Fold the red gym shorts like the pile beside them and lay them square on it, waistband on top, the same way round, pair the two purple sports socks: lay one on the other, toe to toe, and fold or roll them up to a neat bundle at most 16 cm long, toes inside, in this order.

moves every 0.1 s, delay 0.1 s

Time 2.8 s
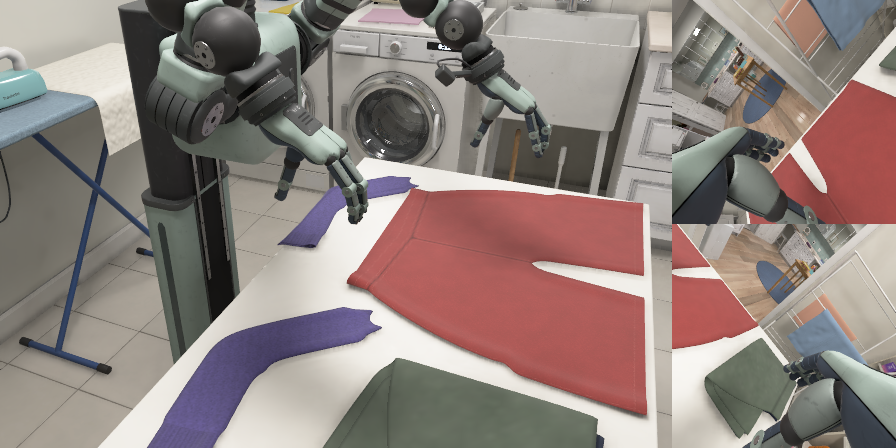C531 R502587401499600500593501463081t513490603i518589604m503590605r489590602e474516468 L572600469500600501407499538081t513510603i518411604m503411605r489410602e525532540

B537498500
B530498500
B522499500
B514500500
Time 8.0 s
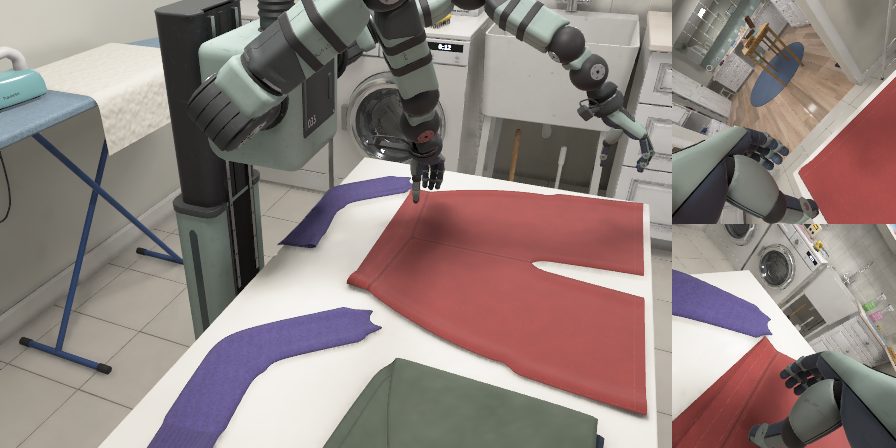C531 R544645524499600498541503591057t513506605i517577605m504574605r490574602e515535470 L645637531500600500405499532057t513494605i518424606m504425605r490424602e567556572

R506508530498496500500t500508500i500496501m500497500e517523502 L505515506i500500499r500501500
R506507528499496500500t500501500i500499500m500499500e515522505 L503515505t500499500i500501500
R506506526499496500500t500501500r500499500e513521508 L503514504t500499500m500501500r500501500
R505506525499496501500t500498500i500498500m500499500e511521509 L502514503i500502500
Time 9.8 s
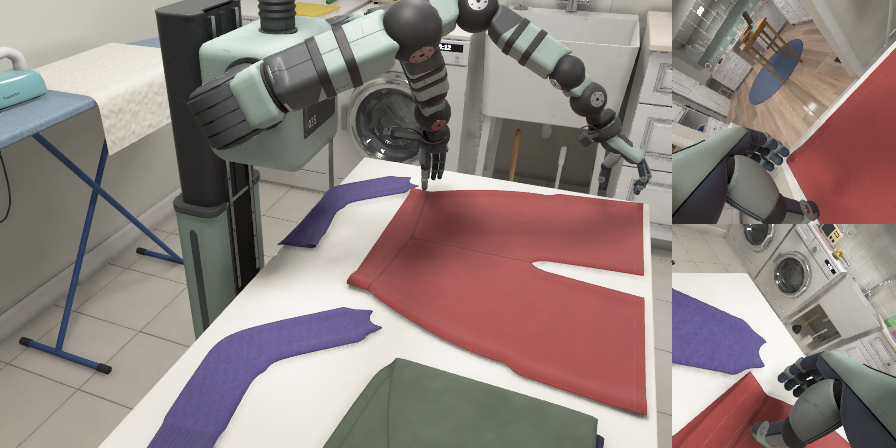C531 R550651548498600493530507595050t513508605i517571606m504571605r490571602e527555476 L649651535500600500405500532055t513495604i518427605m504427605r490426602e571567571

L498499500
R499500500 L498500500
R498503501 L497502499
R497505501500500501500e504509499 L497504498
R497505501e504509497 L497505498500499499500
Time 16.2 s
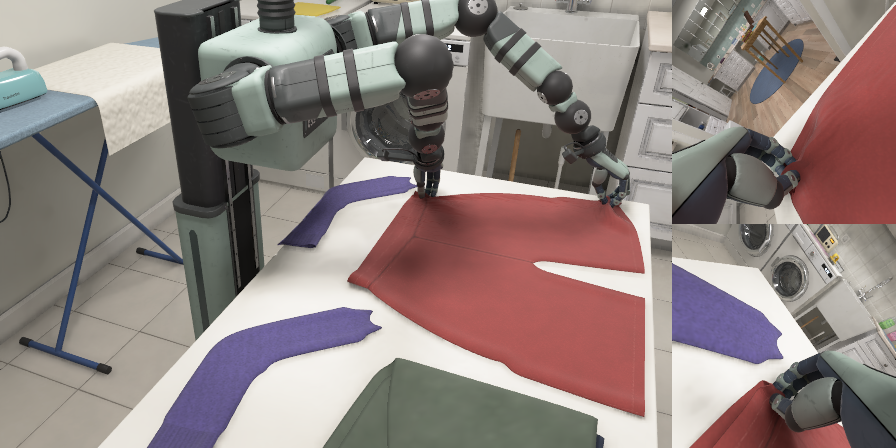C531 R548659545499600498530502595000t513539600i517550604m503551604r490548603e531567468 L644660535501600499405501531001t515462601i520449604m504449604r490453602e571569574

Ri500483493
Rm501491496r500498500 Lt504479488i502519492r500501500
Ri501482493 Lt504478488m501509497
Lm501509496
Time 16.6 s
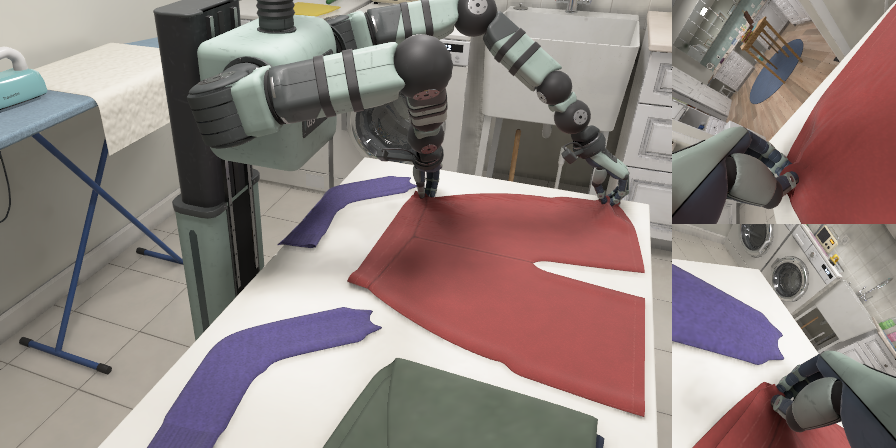C531 R548659545499600498530502595000t511540600i515550604m502551605r490547603e531567468 L644660535501600499405501531000t513462601i515449605m503450604r490454602e571569574

Rt505521488 Li499519492r500501500
R500503497
Rm502490496 Lm500510496
Lt501477487i492517493
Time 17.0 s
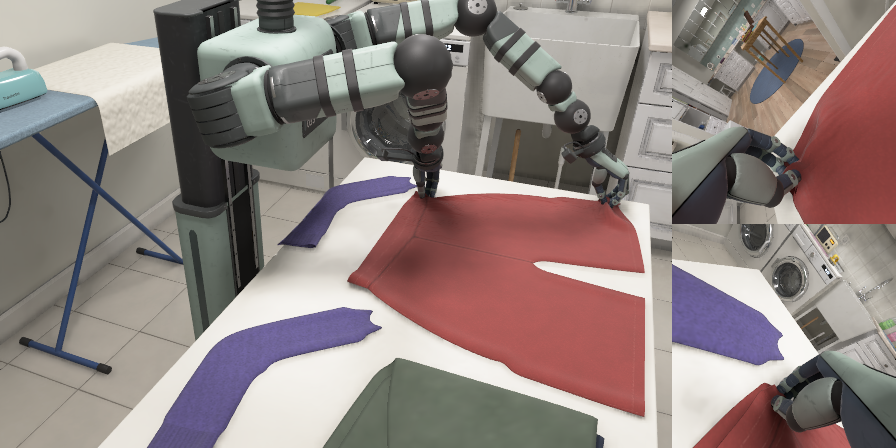C531 R548659545499600499530502595000t511539601i514550605m502551605r490546603e531567468 L644660536501600499405501531000t515462601i525451605m504449605r490455602e571569574

hold
Ri502482492m501490496 L497505501r500501500
Rr500499499 Li498520491m500511495
hold
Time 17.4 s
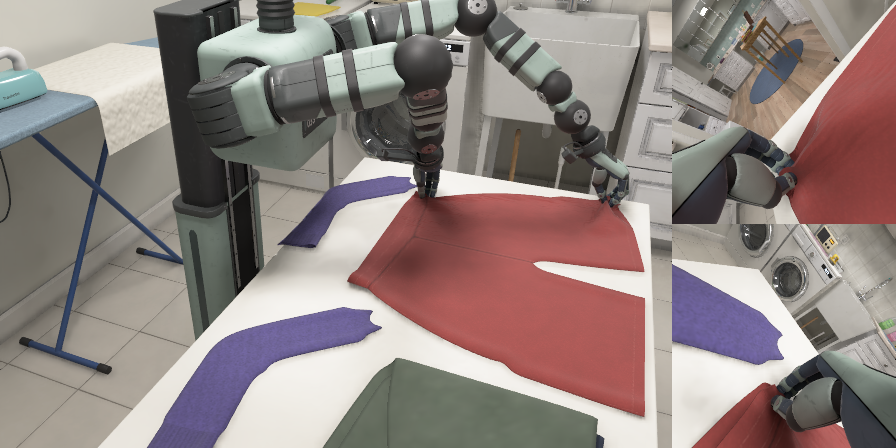C531 R548659545499600499530502595000t511539601i514550605m503551605r490546603e531567468 L643660535501600499405501531000t510462601i516450605m503449605r490456602e571569574

hold
Lt505477487m501512495
Rr500499500 Li495518492
hold
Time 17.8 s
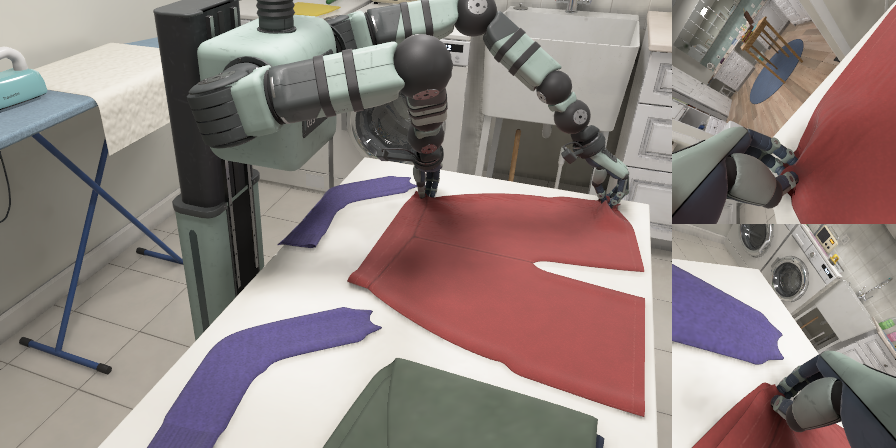C531 R548659545499600498530502595000t511539601i514550605m503551605r490546602e531567468 L643660535501600499405501531000t512462601i522451605m503449606r490456602e571569574

hold
Li503520491
hold
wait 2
R499497497500500500500 L497498500501500500500
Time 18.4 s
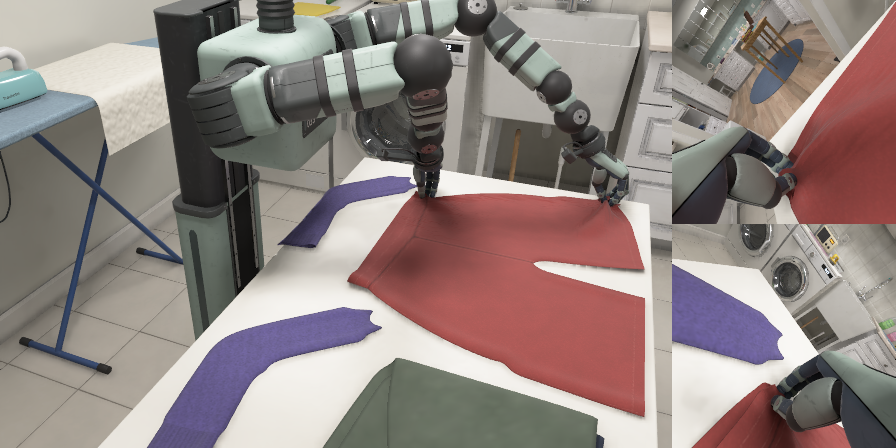C531 R548659545499600498530502595000t511539601i514550605m503551605r490546602e531567468 L644660535501600499405501531000t510462601i515450605m504449606r490456602e571569574

R498491495501499500500 L496491499502499499500
R497485495502499499500 L496484498503498498500
R496482495503499499500 L495479496503498498500
R495480495503499499500 L495476495503498498500
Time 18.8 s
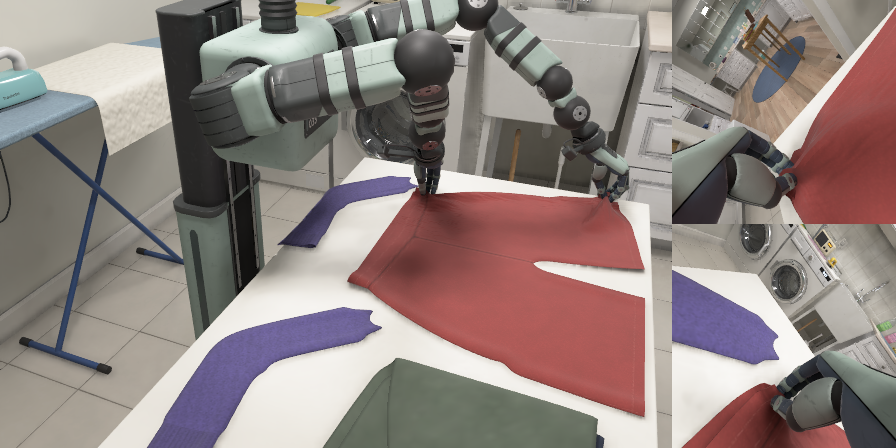C531 R547654543500600501529499596000t511539601i514550605m503551605r490546602e530563464 L642655535503600503404502530000t510462601i515450605m504449606r490456602e570564573

R496480494503499499500 L496475495503497498500
R496480493503499499500 L495475494503497497500
R495479492503499499500 L495475493503497497500
R494479491504499499500 L494474493504497497500
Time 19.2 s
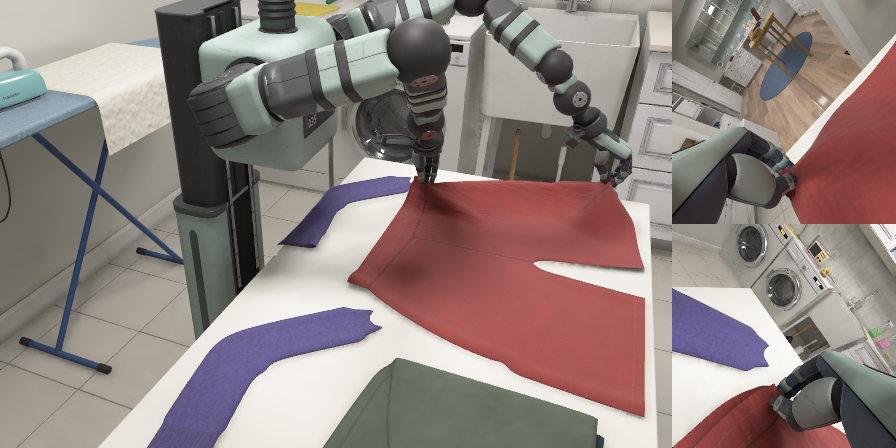C531 R546645541502600505528495596000t511539601i514550605m503551605r490546602e527557458 L641645533506600507404504526000t510462601i515450605m504449606r490456602e568557571

R494480491504498499500 L493473492504497497500
R494480490504498499500 L492473491504496497500
R493481489504499500500 L492474490504496497500
R492482488504499500500e491496477 L491475489504496497500
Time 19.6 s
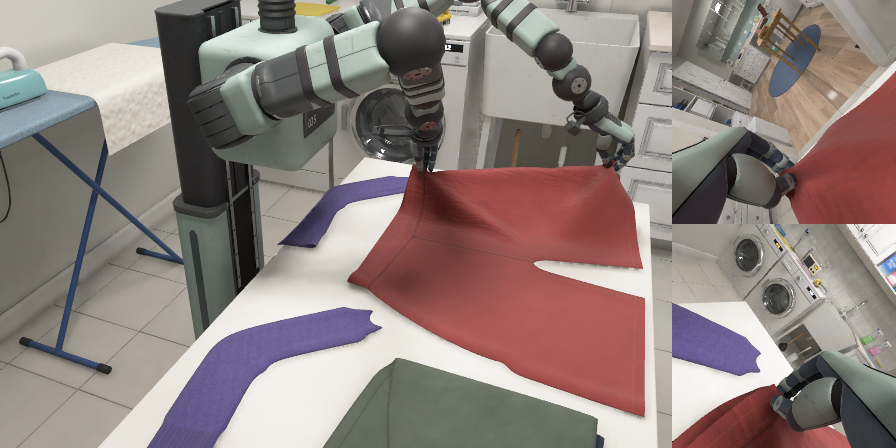C531 R544637537503599511526489596000t511539601i514550605m503551605r490546602e523553450 L639634529510599513403507521000t510462601i515450605m504449606r490456602e564550566

R492483487503499499500 L491476489504497497500
R492484487503499499500 L491477489504497497500
R493485488503498499500 L491478489504496497500
R493486488503498499500 L491480489504497497500
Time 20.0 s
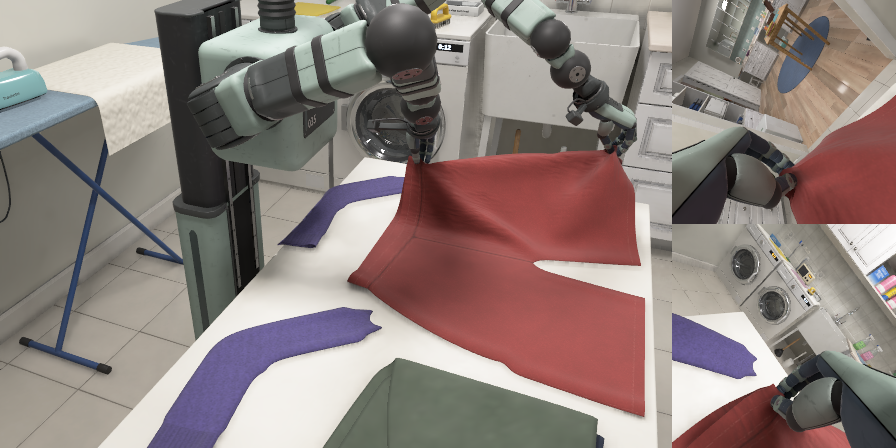C531 R542631532504599515524485596000t511539601i514550605m503551605r490545602e520551444 L636626526513597519402510518000t510462601i515450605m504449606r490456602e562545562

R493488488503499500500 L491482490503497498500
R493490489503499500500 L491484491503497498500
R494492491 L493486492503498498500
R496495495501500499500 L496491495
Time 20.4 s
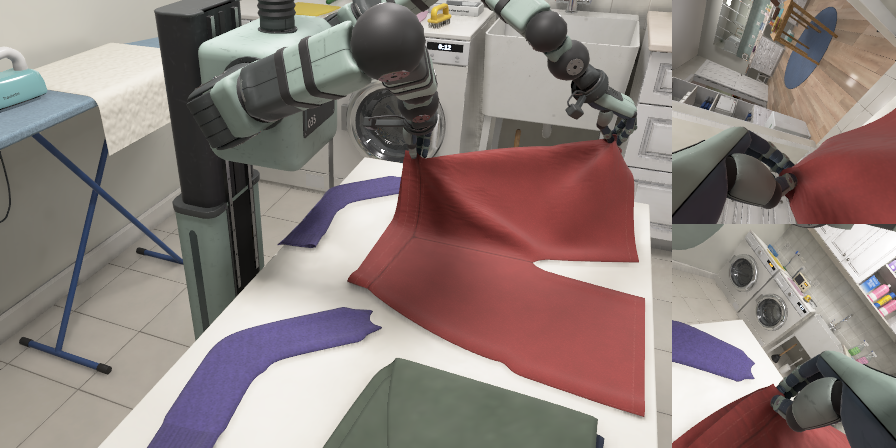C531 R539626527504598519522480596000t511539601i514550605m503551605r490545602e515549435 L633618521516596524402513514000t509462601i515450605m504449606r490456602e557541555

R498498498
R499499500500500500500
hold
hold
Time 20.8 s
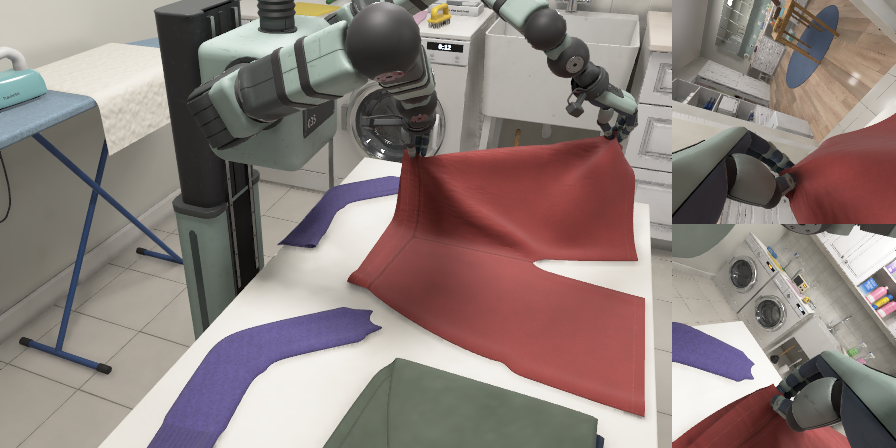C531 R539626526504598520522480595000t511539601i514550605m503551605r490545602e514549435 L633617521516596525402513514000t509462601i515450605m504449606r490456602e557540554

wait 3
R499500501
B500500496
B500500487
L498499500 B500500474
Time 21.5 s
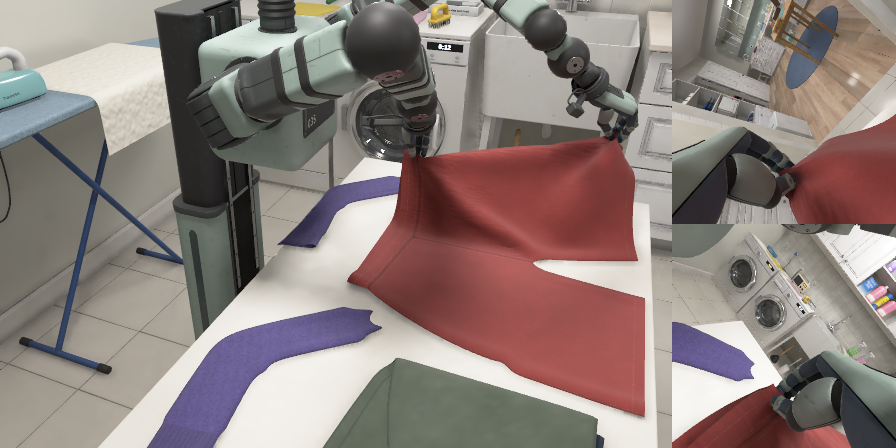C531 R539626526505598519524480595000t511539601i514550605m503551605r490545602e513549434 L633617519516596524402513515000t510462601i515450605m504449606r490456602e558541553

B500500461
B500500449
B500500439
B500500432
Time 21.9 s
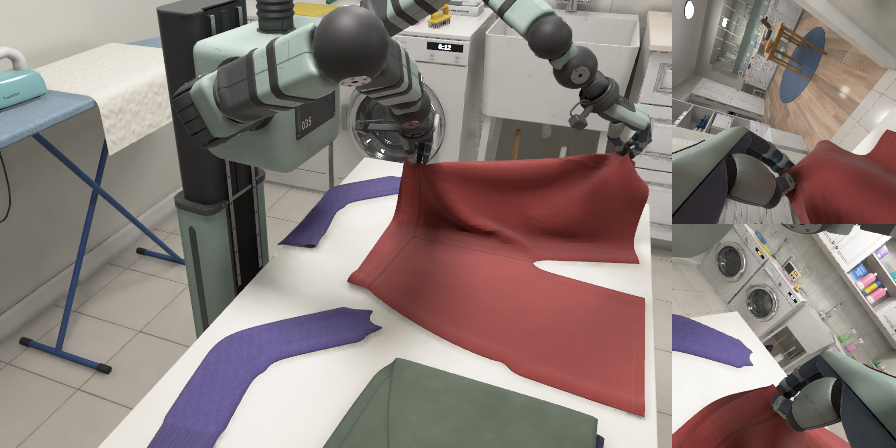C531 R538626515507598519536480591000t511539601i514550605m503551605r490545602e499549428 L630617495519596522405513529000t510462601i515450605m504449606r490456602e560540539

B500500426
B500500422
B500500421
B500500423
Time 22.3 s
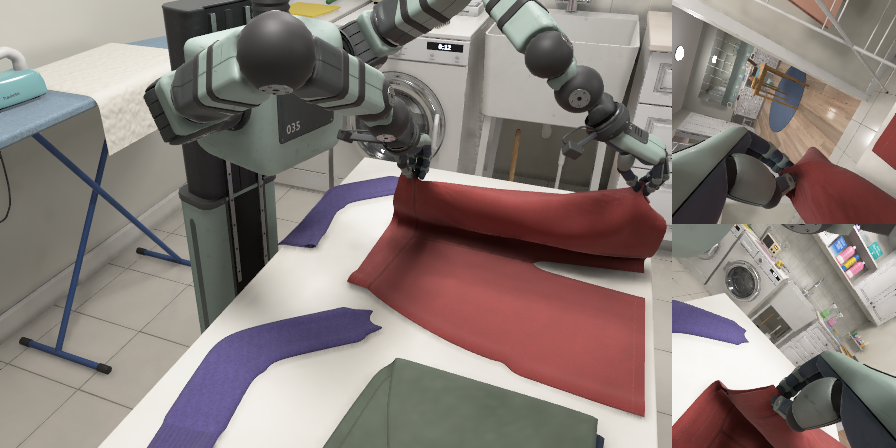C531 R534626498511598517556480581000t511539601i514550605m503551605r490545602e477549422 L619617459524596517414513549000t510462601i515450605m504449606r490456602e561540517

B500500426
B500500432
Rt506522488 B500500441
B500500451
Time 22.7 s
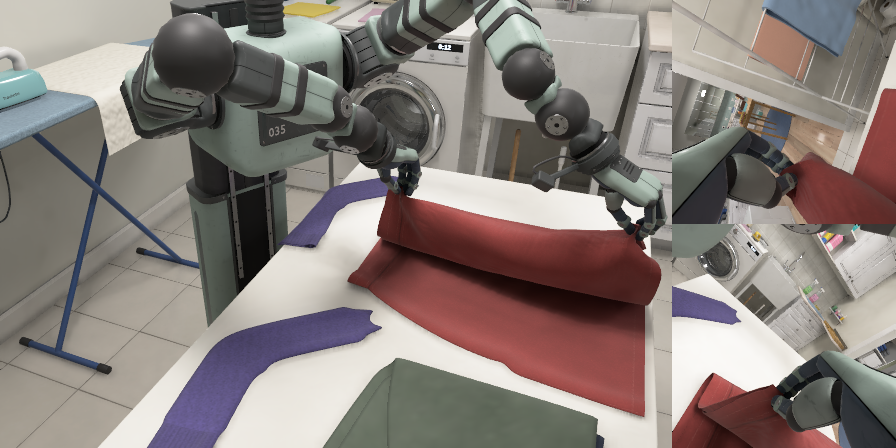C531 R526626485514598514571480568000t511539601i514550605m503551606r490545602e456549421 L602617429527596512425513565000t510462601i515450605m504449606r490456602e557540498

Ri502481492r500499500 L500499501499500500500 B500500462
B500500474
Rm501489495 B500500488
Rr500499500
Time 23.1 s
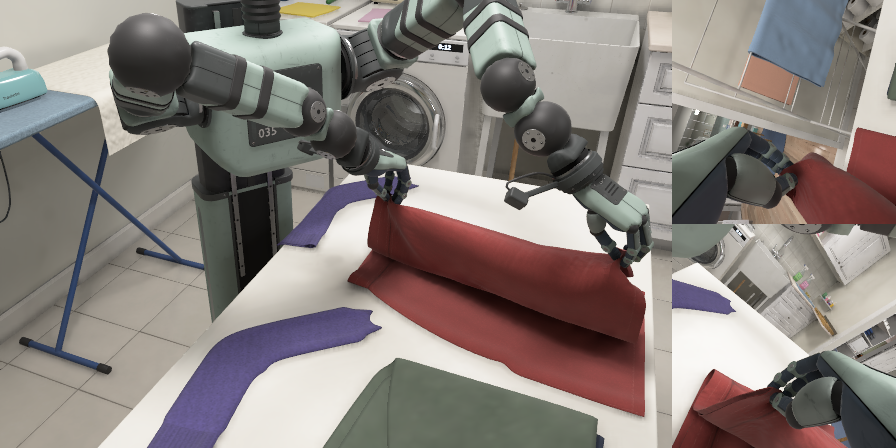C531 R523626479516598513576480562000t514541601i524546604m504549605r490545602e447549422 L593617417528596509431513571000t510462601i515450605m504449606r490456602e554540490

Rt503521488i493485494
hold
Rm500490496r500499500
Rt503522487i492486493m500489495r500498500
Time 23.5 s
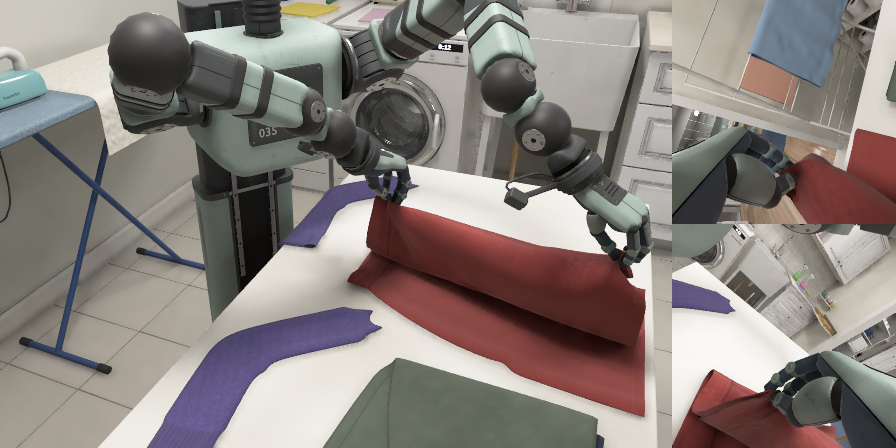C531 R523626480515598513576480562000t514542601i525545605m504549605r490544602e447549422 L594617418527596509431513571000t510462601i515450605m504449606r490456602e554540490

Ri492485493
hold
Ri494484492
Ri500480491
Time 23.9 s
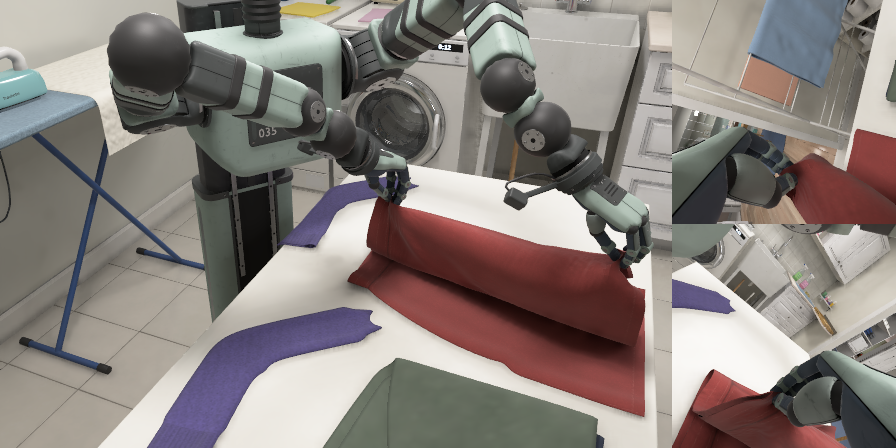C531 R523626480515598513576480562000t510542601i515548606m503551606r490543603e447549422 L594617418527596509431513571000t510462601i515450605m504449606r490456602e554540490

hold
hold
Ri500480490
Rm500487494
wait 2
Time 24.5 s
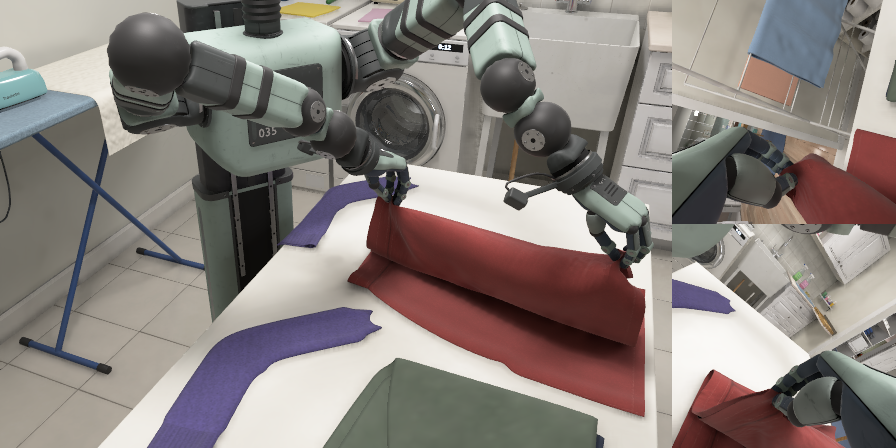C531 R523626480515598513576480562000t510542601i518547606m504551606r490543603e447549422 L594617418528596509431513571000t510462601i515450605m504449606r490456602e554540490

Rr500499499
Rt506523486
hold
Rr500499500
hold
Le509508500
Le516513502
L500500502e519516503
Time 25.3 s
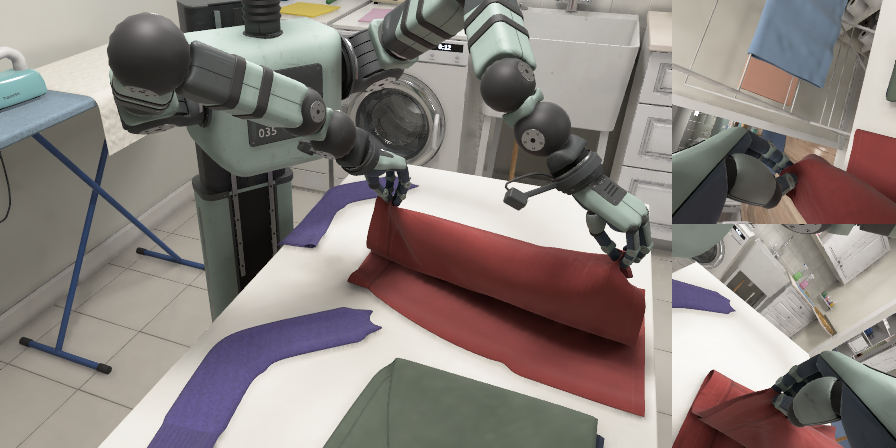C531 R523626480515598513576480562000t510542601i518547606m502550606r489542602e447549422 L593617417528596509431513571000t510462601i515450605m504449606r490456602e558543491

Le518517502
Le516518501
L499499501e515519501
L498500501e512518499
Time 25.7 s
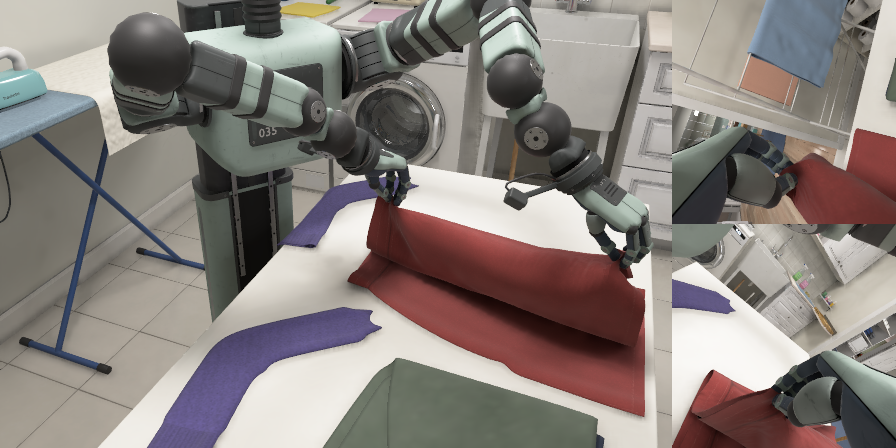C531 R523626480515598513576480562000t510542601i518547606m502550606r489542602e447549422 L594617418528596509431513571000t510462601i515450605m504449606r490456602e565549493

R497501497501499498500 L497503498501499499500
R495503494503498497500 L496506495501497497500
R493505491504498496500 L493509492501496495500
R493506490504497496500 L492510491501496495500
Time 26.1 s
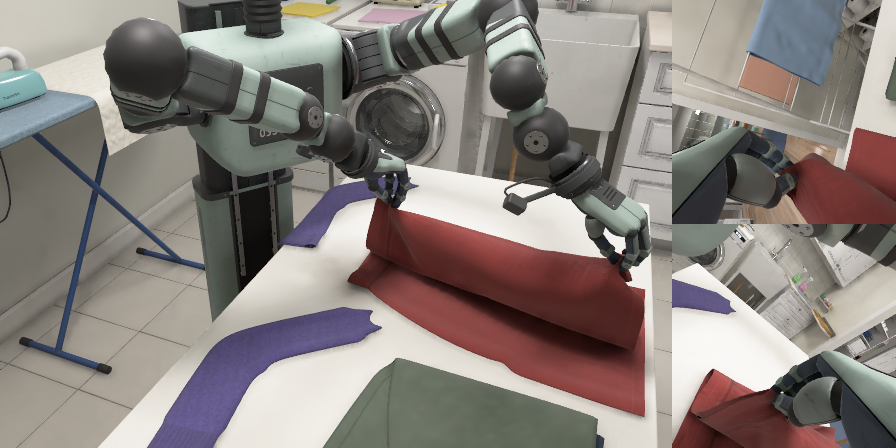C531 R522627478518597516574476563000t510542601i518547606m502550606r489542602e444553419 L593619416530595511429514569000t510462601i515450605m504449606r490456602e563553488

R493507490504497495500 L492512490501496494500
R494509489505497495500 L493513491501496494500
R493510489505496494500 L494515491501495494500
R493511489505496494500 L494517490501495493500
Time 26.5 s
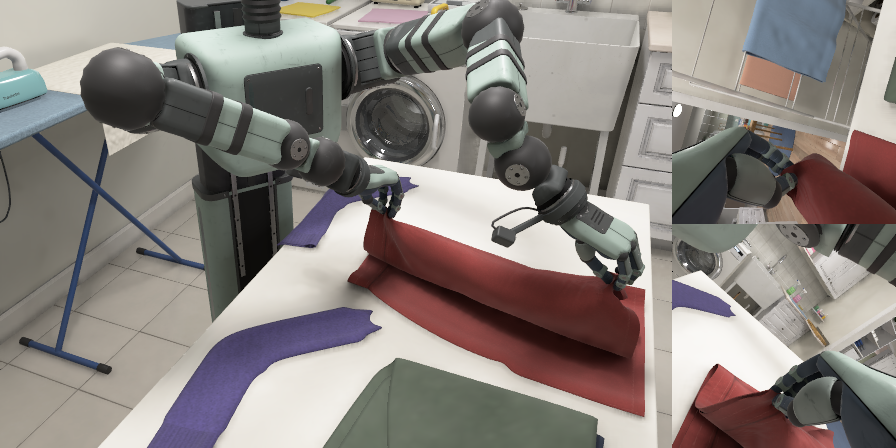C531 R520631473523595523570467564000t510542601i518547605m502550606r489542602e438560415 L591625412537592514427519565000t510462601i515450605m504449606r490456602e556559480

R493513489506496494500 L494519491501495493500
R493514489506496494500 L494519491501495493500
R493515490506497494500 L495519492502494493500
R494515490506497494500i498481491 L494520493502494493500
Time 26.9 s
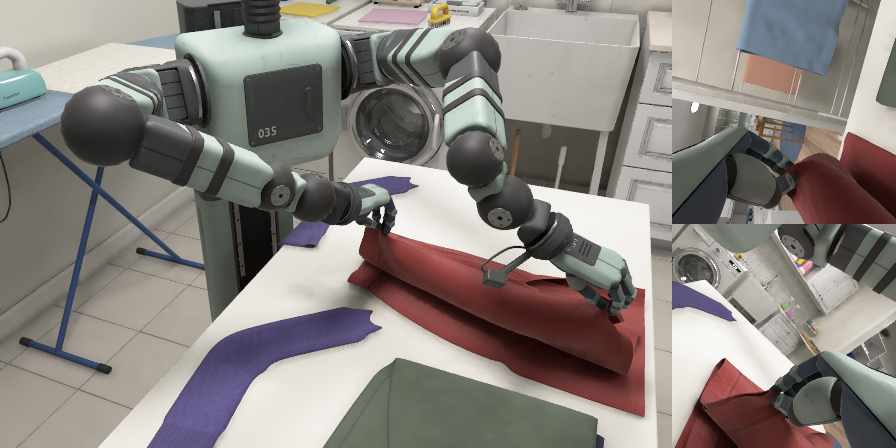C531 R517636468530590532562456565000t510542601i518547605m502550606r489542602e432570412 L589633408544588519424525560000t510462601i515450605m504449606r490456602e545570470

R494516491506496494500 L495521494501495494500
R494516492505496495500m502488494 L496520495501496495500
R496513495504498497500 L498516497
R498509497503499498500 L498510499500499498500
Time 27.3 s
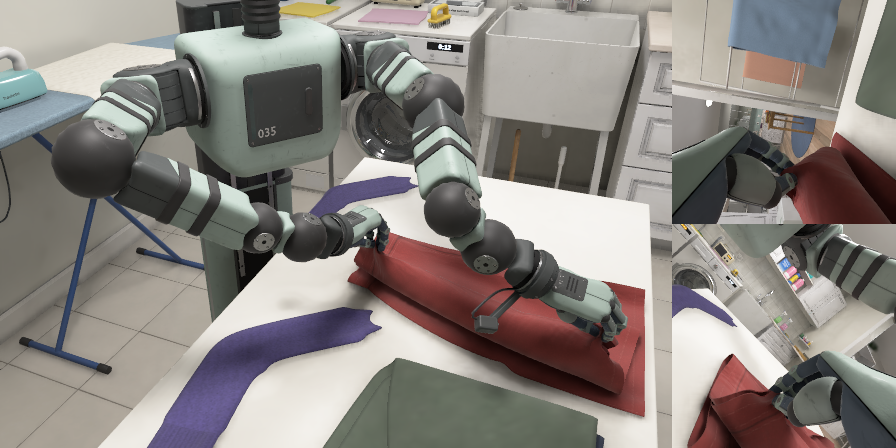C531 R515643464535585540555447564000t510542601i518547605m503550606r489542602e430578410 L587642404549583525422530555000t510462601i515450605m504449606r490456602e532586465

R499506499502499498500 L497506497499501498500
R499506499502499498500 L494506493499503499500e478525500
R499506498502499498500 L499507499500500499500e485524502
R498509497502498498500 L502512505502496498500
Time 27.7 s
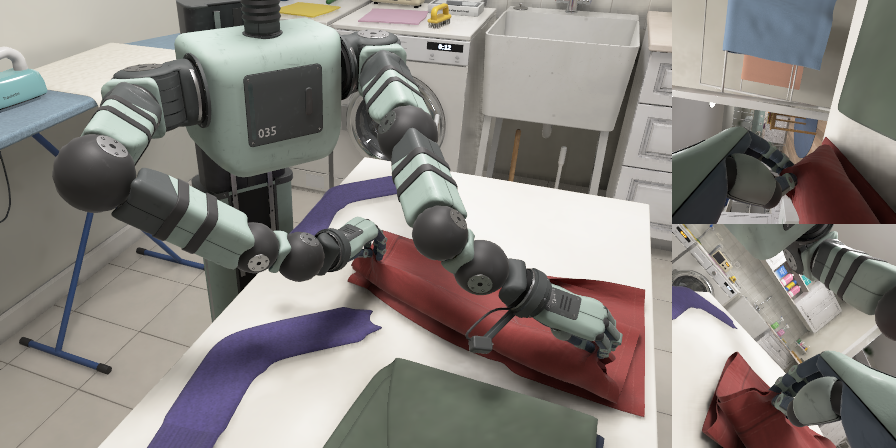C531 R514646464536582543553443563000t510542601i519547605m503550606r489542602e429581410 L586645402551583524423531556000t510462601i515450605m504449606r490456602e526593465

R497513496504498497500 L503517507503495496500
R498515496504498497500 L501519503503495496500
R498513496504498497500 L500514499502495496500
R498509498503498497500e507505502 L500510499e521481504
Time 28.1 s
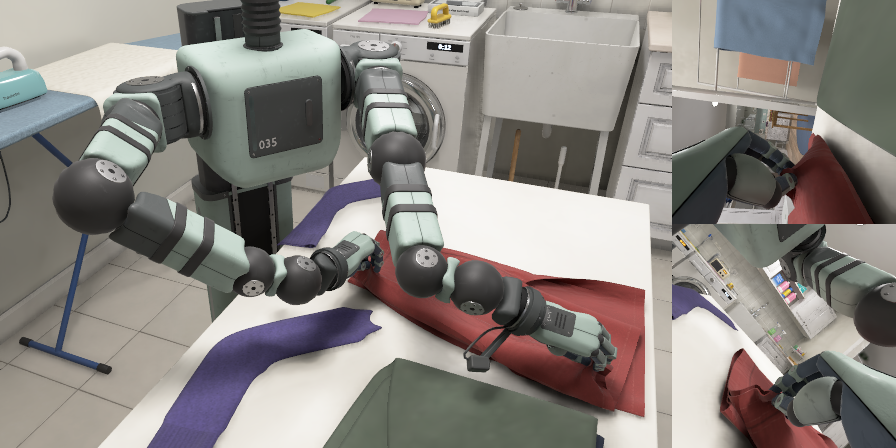C531 R513652461539578549549438561000t510542601i519546605m503550606r489542602e427592410 L587653403553580527423532555000t510462601i515450605m504449606r490456602e524605465

Re509495502 Le521473505
L500501500503495498500e521470505
Le521472505
Le521472505
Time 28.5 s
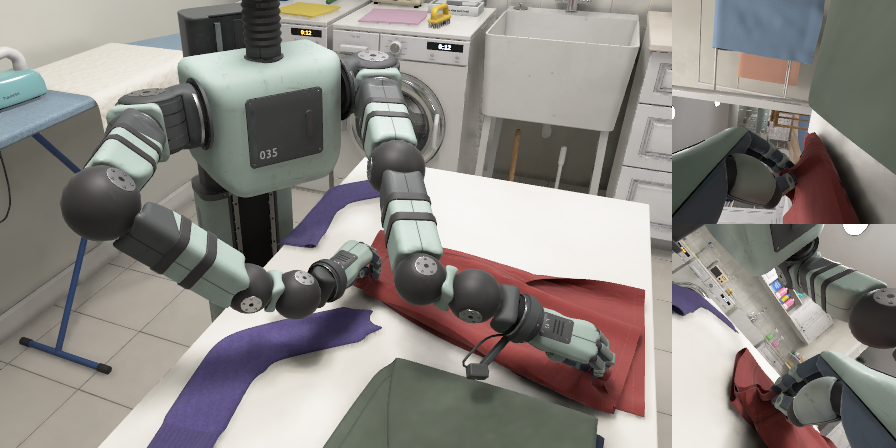C531 R513653461540576551546435561000t510542601i519546605m503550606r489542602e430590410 L587653403554580527423533554000t510462601i515450605m504449606r490456602e523605465

Le521472505
Le521472505
R501500502 Le521472505
Le521471505
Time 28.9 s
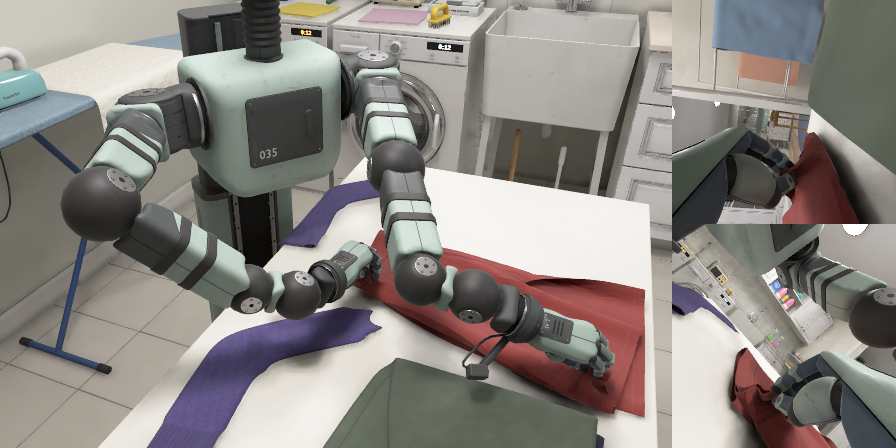C531 R513653461540576551546435561000t510542601i519546605m503550606r489542602e430590410 L587653403554580527423533554000t510462601i515450605m504449606r490456602e523606465

R501500502 Le521471505
Le521471505
Le521471505
Le511484500
Le511484500
R500499502 L502498505500500500500
R501496503499500501500 L504494509500499500500
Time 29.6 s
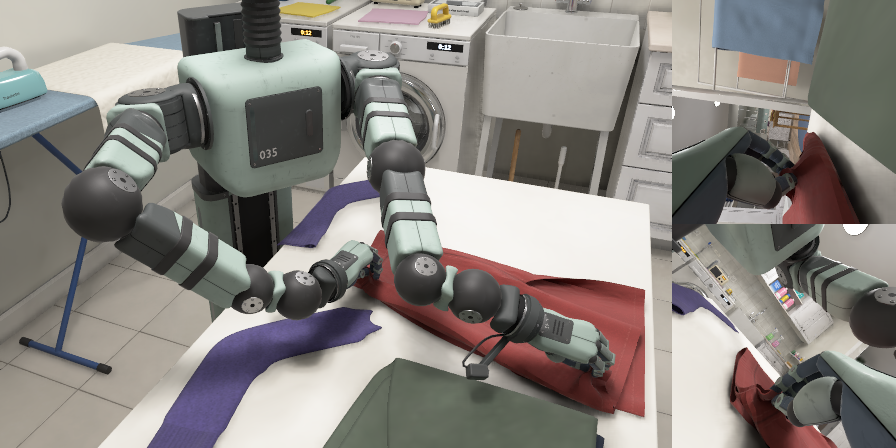C531 R513653461540576551546435561000t510542601i519546605m503550606r489542602e430591410 L587653403554580527423533554000t510462601i515450605m504449606r490456602e524605465

R502492504 L505487512
R503490506498501501500 L505482514500500501500
R503488507498501502500 L506480517
R503486508498501502500 L507478519500499501500
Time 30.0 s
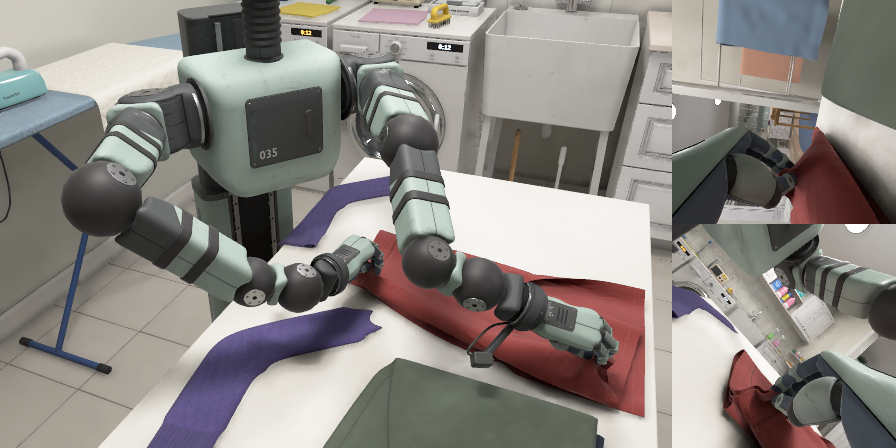C531 R514650463539578549548437561000t510542601i519546605m503550606r489542602e430587411 L588648407553580527423533554000t510462601i515450605m504449606r490456602e531587465

R504485509498501502500 L508476520500499501500
R505485510498501502500 L509475522
R505484511497500502500 L509475523500499502500
R505484511497501502500 L510474524e512466515
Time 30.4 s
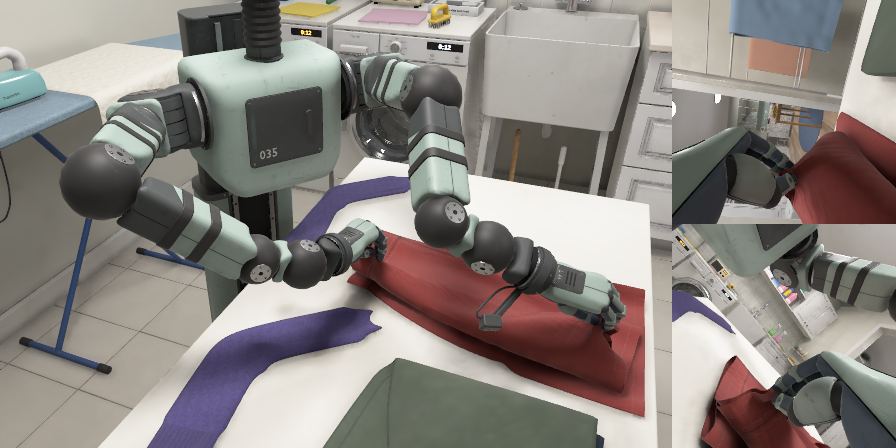C531 R515644466537580547550440563000t510542601i519546605m503550606r489542602e431581411 L592638415552581527422532553000t510462601i515450605m504449606r490456602e538571470

R505483512497501502500 L511473525e508466516
R506483513497501502500 L511473527500499501500e504465518
R506483514497501502500 L512474528500499502500e506468520
R506484515497501503500 L513474529500499502500
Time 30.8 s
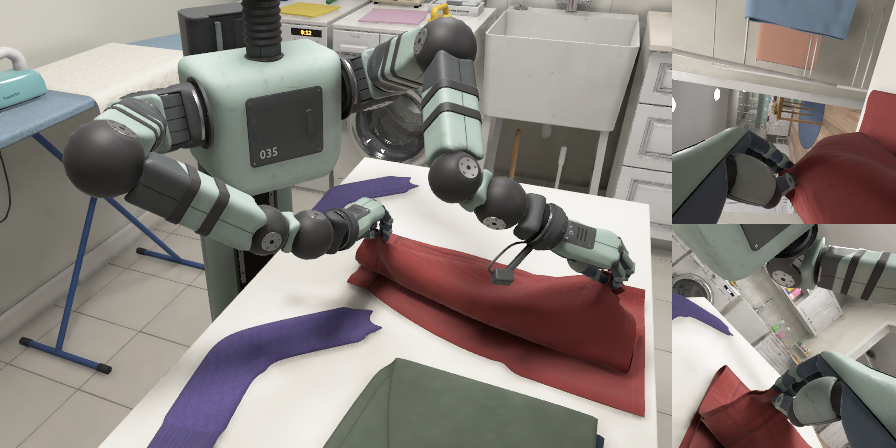C531 R518637471535583543553445564000t510542601i519547605m503550606r489542602e433574413 L596628425550582528420530552000t510462601i515450605m504449606r490456602e541556479

R507484515497500503500 L513474530500499502500
R508485516497499502500 L513475531500498502500
R508485516497498502500 L513475531499498502500
R508486517497498502500 L513476531499498502500
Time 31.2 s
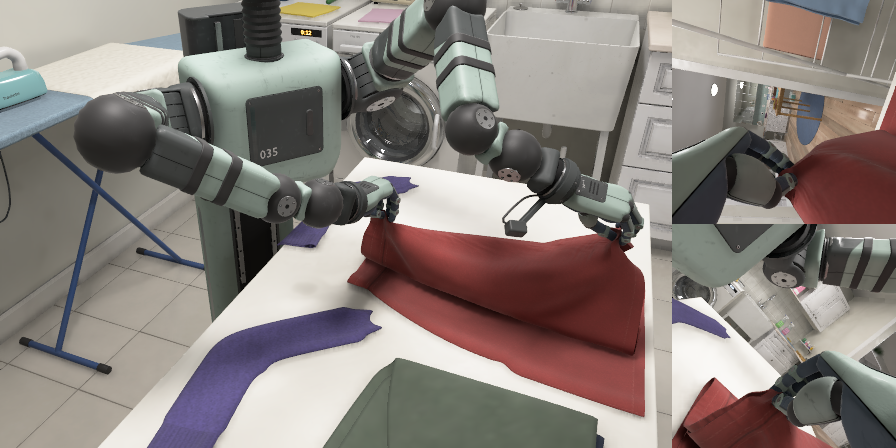C531 R521631477532586539555449567000t510542601i519546605m503550606r489542602e438567416 L601618437546584529418528551000t510462601i515450605m504449606r490456602e546545490

R508486517497498502500 L514477531499498503500
R508486518497498502500 L514478532500498503500
R508487518497499502500 L513478531500498502500
R507488518497499502500 L512480531500498502500
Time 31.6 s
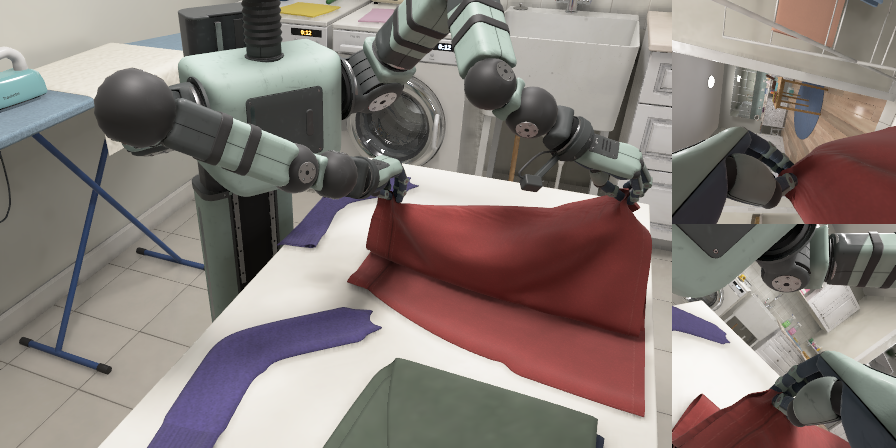C531 R524626483529589537554453570000t510542601i519546605m503550606r489542602e443563419 L607609449543586529416526549000t510462601i515450605m504449606r490456602e550538500

R507489517497498502500 L512481530499498502500
R508489517497498502500 L511482529499498502500
R507490517497498502500 L511484528500498502500
R507491516 L510485527500499502500
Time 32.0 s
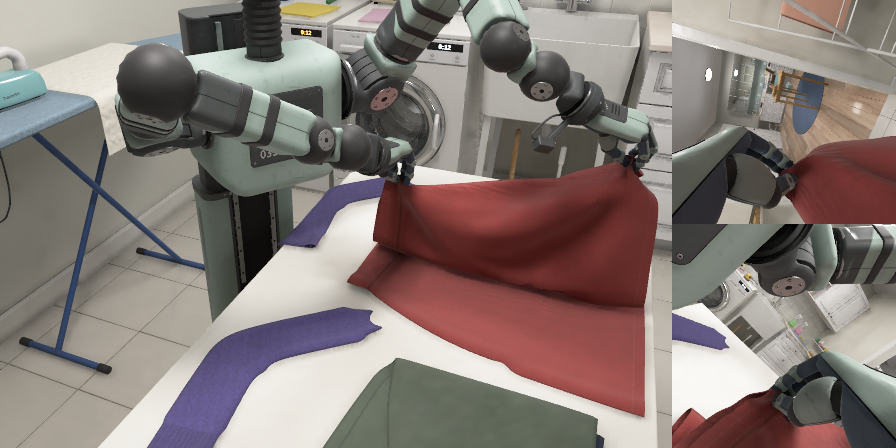C531 R528621491524591533554459573000t510542601i519546605m503550606r489542602e450556425 L612601462539587529414523546000t510462601i515450605m504449606r490456602e554532516

R506492515498499501500 L510486525500499502500
R505493514498499501500e511496508 L509488523
R505494513498499501500e510497508 L508489521500498501500
R503495510499499501500e508498506 L505492516
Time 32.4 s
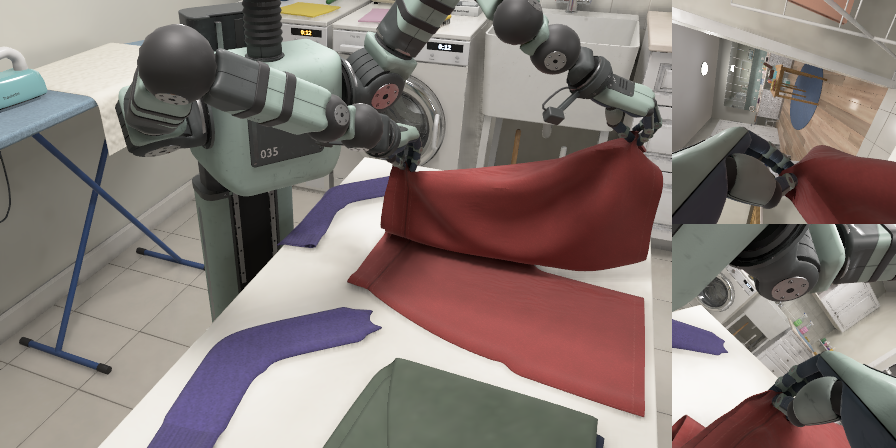C531 R531618497522592531553462576000t510542601i519546605m503550606r489542602e455553429 L617596473537588529413521545000t510462601i515450605m504449606r490456602e555531527

R501497505e504499503
hold
L498498499
hold
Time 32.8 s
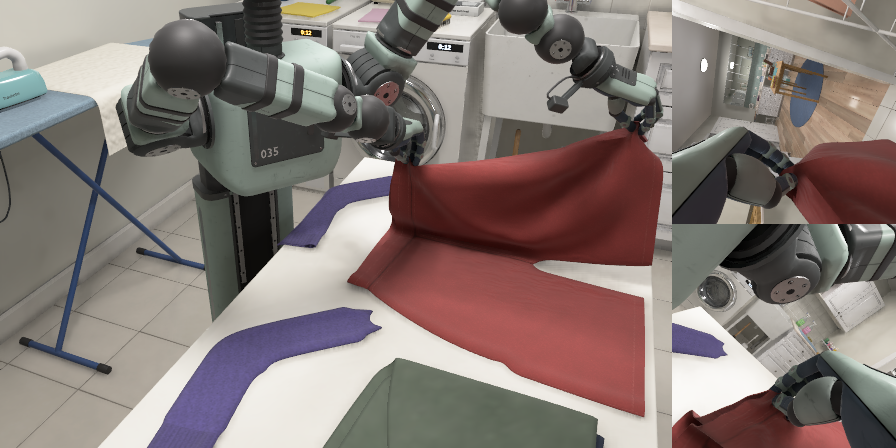C531 R532617499521593531553463576000t510542601i519546605m503550606r489542602e455553430 L618595475536589530412520544000t510462601i515450605m504449606r490456602e556531528

L498498501499500500500
hold
R497499500
hold
